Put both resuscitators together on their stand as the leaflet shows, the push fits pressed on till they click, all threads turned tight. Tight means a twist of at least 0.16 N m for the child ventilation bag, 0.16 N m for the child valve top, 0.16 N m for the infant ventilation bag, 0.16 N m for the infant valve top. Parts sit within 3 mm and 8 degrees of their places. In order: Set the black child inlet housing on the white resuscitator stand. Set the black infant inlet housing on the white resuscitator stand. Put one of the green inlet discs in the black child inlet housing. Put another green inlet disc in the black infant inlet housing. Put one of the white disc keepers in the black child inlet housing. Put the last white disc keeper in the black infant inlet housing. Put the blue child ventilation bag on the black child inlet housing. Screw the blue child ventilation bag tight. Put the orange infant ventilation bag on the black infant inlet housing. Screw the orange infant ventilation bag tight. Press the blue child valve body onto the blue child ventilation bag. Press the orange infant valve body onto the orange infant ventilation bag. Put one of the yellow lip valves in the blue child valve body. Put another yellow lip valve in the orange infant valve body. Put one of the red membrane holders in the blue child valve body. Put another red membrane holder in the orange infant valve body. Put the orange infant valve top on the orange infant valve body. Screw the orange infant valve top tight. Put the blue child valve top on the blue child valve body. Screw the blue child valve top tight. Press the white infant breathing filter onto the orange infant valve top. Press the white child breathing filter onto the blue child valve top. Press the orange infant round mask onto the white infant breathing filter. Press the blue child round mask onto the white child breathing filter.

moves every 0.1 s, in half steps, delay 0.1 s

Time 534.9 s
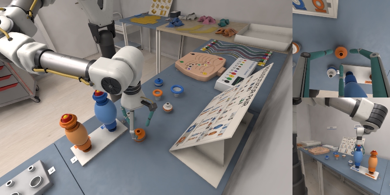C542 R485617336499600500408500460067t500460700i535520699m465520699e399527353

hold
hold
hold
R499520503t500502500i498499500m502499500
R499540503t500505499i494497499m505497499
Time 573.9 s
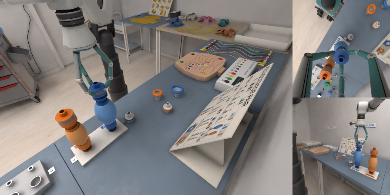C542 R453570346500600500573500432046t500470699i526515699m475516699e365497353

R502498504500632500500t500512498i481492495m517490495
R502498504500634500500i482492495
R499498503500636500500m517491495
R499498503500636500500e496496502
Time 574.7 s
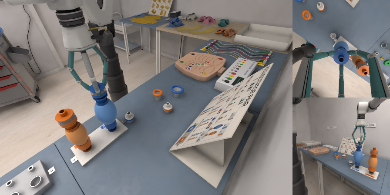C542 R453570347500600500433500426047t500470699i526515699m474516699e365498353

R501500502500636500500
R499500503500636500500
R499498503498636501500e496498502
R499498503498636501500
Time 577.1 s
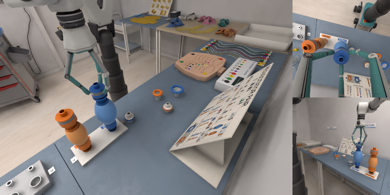C542 R453571346500600500582500557054t500467699i529517699m472517699e365499353

R500498504500360500500i502501500m498500500
R500498504500360500500
R500498504500360500500
R502496504500360500500
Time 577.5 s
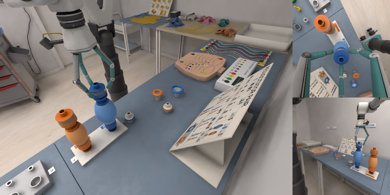C542 R453571347500600500514500599060t500463699i532518699m469518699e365499353

R501496502500358500500t500501500
R501498502500358500500e492494502
R499498503500360500500
R500498504500360500500
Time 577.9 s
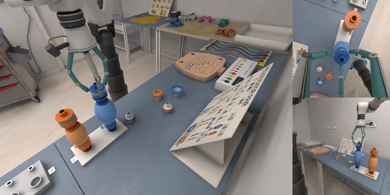C542 R453571346500600500437500577060t500464699i532518699m469518699e366499353

R500496504500360500500
R500498504500358500500
R499498503502360499500
R499498503502360499500
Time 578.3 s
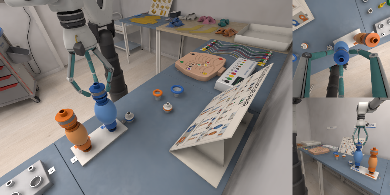C542 R453571347499600500400499506060t500464699i532518699m469518699e366498353

R499496503500360500500e492492502
R500496504499358498500
R502496504500358500500
R502498504500360500500
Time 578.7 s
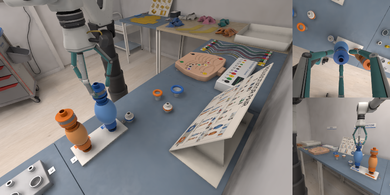C542 R453571347500600500427500431060t500464699i532518699m469518699e365498353

R501498502500360500500
R499498503500360500500
R499496503500360500500
R500496504500360500500
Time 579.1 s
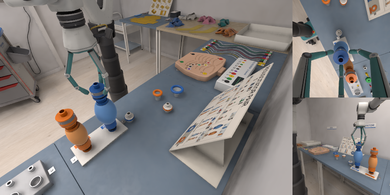C542 R453571346500600500501500400060t500464699i532518699m469518699e365498353

R500498504500358500500t500503500i498499500m502499500e496494502
R500498504500358500500t500505500i496498500m504498500
R499498503500366500500t500505500
R499498503500406500500t500505500i496498500m504498500
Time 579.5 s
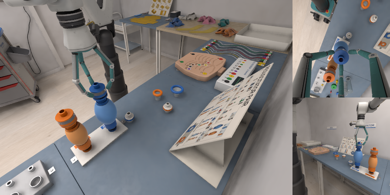C542 R453571347500600500574500433053t500468700i529517699m471517699e365497353

R501498502500450500500t500501500i496498500m499500500
Rt500502500i498498500m502499500
Rt500507498i493495498m508496498
R500498504500498500500t500513497i488492497m514492497
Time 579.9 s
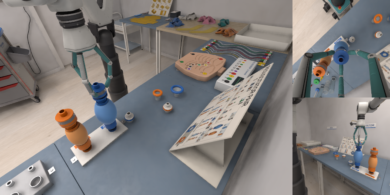C542 R453571346500600500591500459051t500468700i527516699m472516699e365498353

Rt500514496i486491496m515492496
Rt500513497m514491496
R501496502i487490496
hold
R501496502500524500500
R502496504500568500500
R500496504500608500500
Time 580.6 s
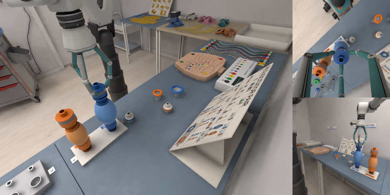C542 R453571346500600500590500457048t500470699i526515699m474516699e365498353

R500498504500630500500
R500498504500638500500t500512497m512490496e496498502
R502498504500640500500
R501496502500642500500
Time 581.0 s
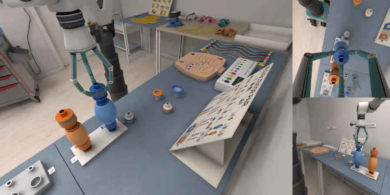C542 R453571347500600500543500410048t500470699i526515699m474516699e365498353

R501496502500642500500
R500496504500642500500
R500498504500640500500
R500498504500640500500e496498502
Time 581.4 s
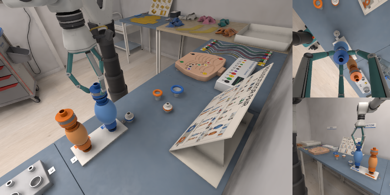C542 R453571346500600500463500407048t500470699i526515699m474515699e365498353

R502496504500640500500
R502496504500642500500
R502498504500642500500
R499498503500640500500
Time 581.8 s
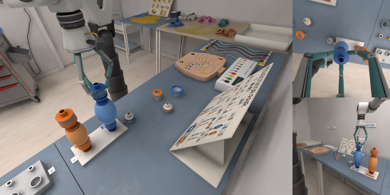C542 R453571347500600500407500464048t500470699i526515699m474515699e365498353

R499496503500640500500e496496502
R501496502500640500500m512489496
R502496504498642501500
R502498504498642501500
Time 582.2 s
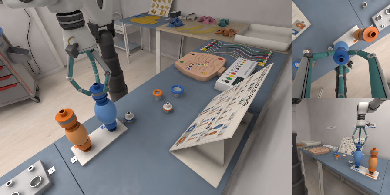C542 R453571346500600500410500544048t500470699i526515699m474515699e365498353

R502498504500640500500
R501496502500640500500
R499496503500640500500
R499498503500642500500e496494502
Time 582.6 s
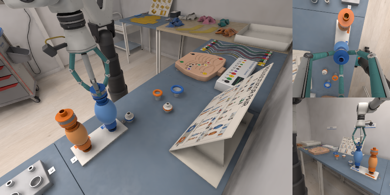C542 R453571347500600500471500596048t500470699i526515699m474515699e365499353

R500498504500642500500
R502496504500642500500
R502496504500640500500
R501498502498640501500
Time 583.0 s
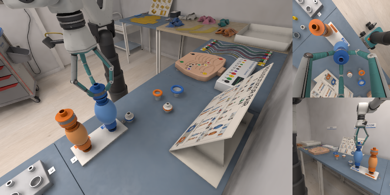C542 R453571347500600500550500586048t500470699i526515699m474515699e365498353

R499498503498640501500
R499496503500616500500t500506499i493495499m506494499
R499496503500574500500t500501500i499500500m500500501
R499496503500510500500t500499500i501501500m499501500
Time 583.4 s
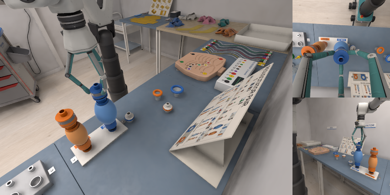C542 R453571347500600500597500525048t500469699i526515699m474515699e365499353

R500498504500444500500t500499500i501501500m499501500
R502498504500394500500t500498500i501501500m498500500
R500498504500370500500t500497500i502501500m498501500e498494501
R499496503500362500500m498501500
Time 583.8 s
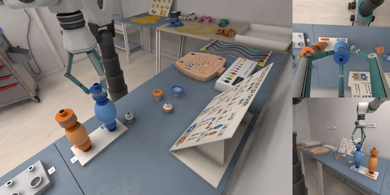C542 R453571347500600500592500540052t500467699i528517699m472516699e365499353

R499496503500360500500i502500500
R500498504500360500500t500499500i502500500m498501500
R502498504500360500500i502501500
R502498504500360500500i501501500
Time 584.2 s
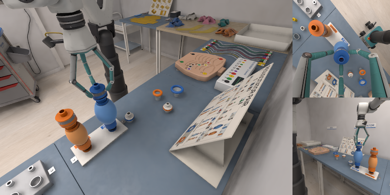C542 R453571346500600500534500594057t500465699i530517699m470517699e365499353

R500498504500358500500t500499500m499501500e492494502
R499498503500358500500
R499496503500358500500
R499496503500360500500
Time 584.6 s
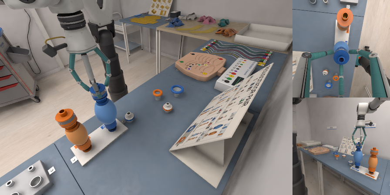C542 R453571347500600500454500589059t500464699i531518699m469518699e365498353

R500498504499360498500
R500498504499360498500
R500498504500360500500
R501496502500360500500e498496501
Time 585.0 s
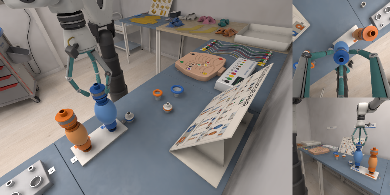C542 R453571347500600500404500527060t500464699i531518699m469518699e365499353

R501498502500360500500
R501496502500358500500
R500498504500358500500
R500498504500358500500
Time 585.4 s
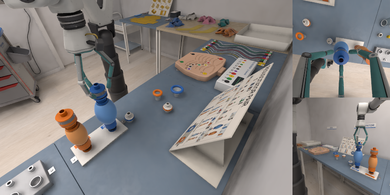C542 R453571346500600500415500448060t500464699i531518699m469518699e365498353

R500498504500360500500
R499496503500360500500e496496502
R499496503500360500500
R499496503500360500500
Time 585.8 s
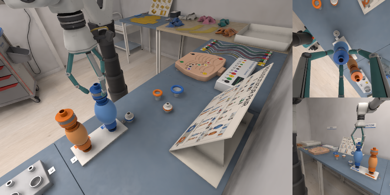C542 R453571347500600500480500402060t500464699i531518699m469518699e365498353

R500498504500360500500
R502498504500360500500t500504500i496498500m504498500
R502498504500358500500e498496501
R501498502501384502500t500504500i496498500m504498500
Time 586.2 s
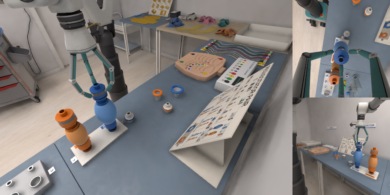C542 R453571347500600500558500419058t500464699i530518699m469518699e365498353

R499498503500428500500t500504500i496498500m504498500
R500498504500468500500t500499500i496497500m504498500
Rt500501500i499498500m501499500
Rt500506498i494495498m507496498
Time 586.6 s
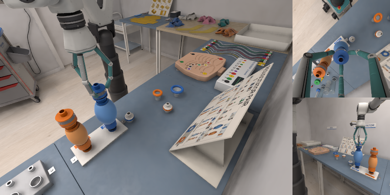C542 R453571346500600500591500458051t500467699i527517700m473516700e365498353

Rt500512497i488492496m513493496
R499498503500506500500t500514497i485490496m516491496
R499496503500544500500
R499496503500590500500
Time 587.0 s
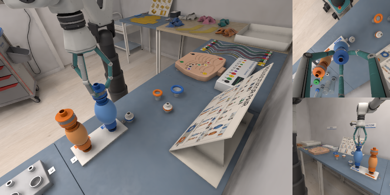C542 R453571346500600500590500457049t500468699i526516699m474516699e365498353

R500496504500622500500i485490496m513490496
R500498504500636500500t500512498
R500498504500638500500e496500502
R500498504500640500500
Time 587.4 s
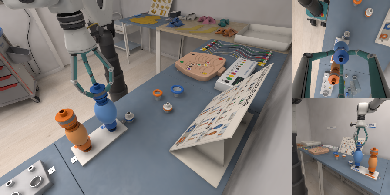C542 R453572346500600500543500410049t500468699i526516699m474516699e365498353

R502498504500640500500
R502498504500642500500
R502498504500642500500
R502498504500640500500e498494501
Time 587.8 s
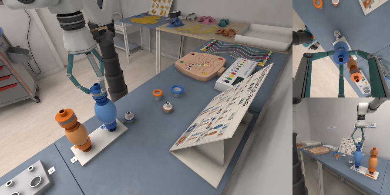C542 R453572346500600500463500407048t500468699i526516699m474516699e365498353

R502498504498640501500
R502496504498640501500
R502498504500640500500
R502498504500642500500
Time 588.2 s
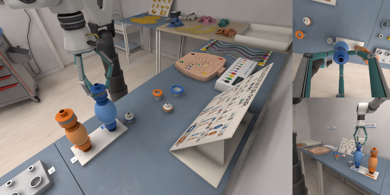C542 R453572347500600500407500464049t500469699i526516699m474516699e365498353

R501498502500642500500
R501498502500642500500
R501498502500640500500
R501498502498640501500e492496502
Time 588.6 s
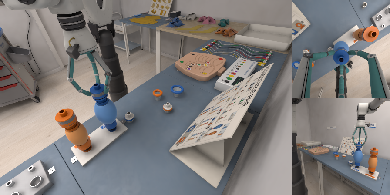C542 R453572347500600500410500544048t500469699i526516699m474516699e365499353

R501498502498640501500
R502498504498640501500i486489496m513489496
R501498502500642500500
R501498502500642500500
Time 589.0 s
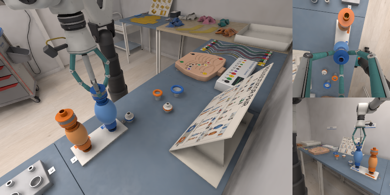C542 R453572347500600500470500595048t500469699i526516699m474516699e365499353

R499498503500642500500
R499498503500640500500
R499498503500640500500e496494502
R499498503500640500500
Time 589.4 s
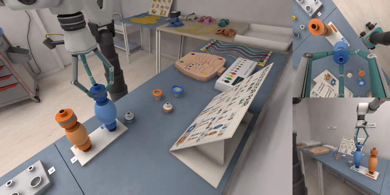C542 R453572347500600500550500587048t500469699i526516699m474516699e365499353

R501498502498640501500
R499498503500634500500t500509498i489492497m510492497
R499498503500596500500t500503499i496497499m503497499
R499496503500546500500t500499500i501500500m499500500
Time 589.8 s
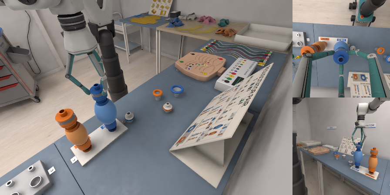C542 R453572347500600500597500525049t500468699i526516699m474516699e365499353

R500496504500476500500t500499500i501501500m499501500
R500498504500418500500t500498500i501501500m498501500
R500498504500380500500t500498500i502501500m498501500
R499498503500366500500t500498500m497501500
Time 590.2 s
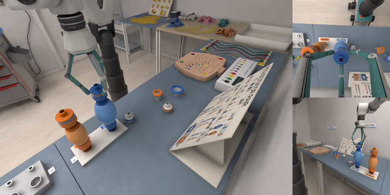C542 R453572347500600500592500540053t500466699i528518699m472517699e365499353

R501496502500362500500i503501500m497501500
R501496502500362500500t500499500e494494501
R502498504500362500500i502500500
R500498504500362500500
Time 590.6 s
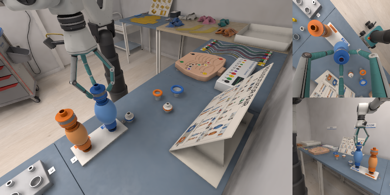C542 R453572346500600500535500594058t500465699i530519699m469518699e365499353

R500498504500362500500
R500496504500362500500
R500496504499362498500
R500498504499360498500t500502500i498499500m502499500e495496503
